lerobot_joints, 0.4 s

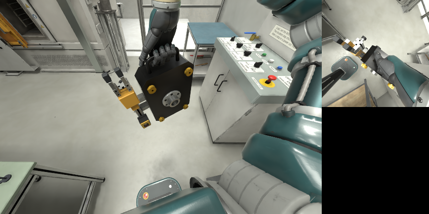R joints 131 45 -96 106 124 -102 52, 386 -112 1236, -59 -9 -81, 79 18 -59, 0, tips 55 100 78, 23 51 64, 5 47 59, -12 45 56, -28 42 59. Torso joints 707. Base. Head -17 52. Camera 135 -28 1420, 58 -18 -79, -29 -96 0
{"j1.pos": 130.9, "j2.pos": 44.9, "j3.pos": -96.2, "j4.pos": 105.6, "j5.pos": 124.4, "j6.pos": -101.6, "j7.pos": 52.2, "grip.pos": 0, "thumb_x.pos": 54.6, "thumb_y.pos": 99.9, "thumb_z.pos": 78.2, "index_x.pos": 22.9, "index_y.pos": 51.4, "index_z.pos": 64.0, "middle_x.pos": 5.0, "middle_y.pos": 47.3, "middle_z.pos": 59.3, "ring_x.pos": -12.0, "ring_y.pos": 45.4, "ring_z.pos": 56.3, "little_x.pos": -28.2, "little_y.pos": 42.0, "little_z.pos": 59.2, "t1.pos": 706.5, "forward.pos": 0.0, "left.pos": 0.0, "turn_left.pos": 0.0, "pan.pos": -16.9, "tilt.pos": 52.0}

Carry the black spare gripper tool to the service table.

{"j1.pos": 132.2, "j2.pos": 44.7, "j3.pos": -95.5, "j4.pos": 105.4, "j5.pos": 122.7, "j6.pos": -101.4, "j7.pos": 51.9, "grip.pos": 0, "thumb_x.pos": 54.6, "thumb_y.pos": 99.9, "thumb_z.pos": 78.2, "index_x.pos": 23.0, "index_y.pos": 51.3, "index_z.pos": 60.2, "middle_x.pos": 4.9, "middle_y.pos": 48.5, "middle_z.pos": 56.7, "ring_x.pos": -12.2, "ring_y.pos": 46.5, "ring_z.pos": 53.6, "little_x.pos": -28.2, "little_y.pos": 41.9, "little_z.pos": 57.7, "t1.pos": 708.1, "forward.pos": 9.6, "left.pos": -3.2, "turn_left.pos": -0.2, "pan.pos": -16.9, "tilt.pos": 52.0}
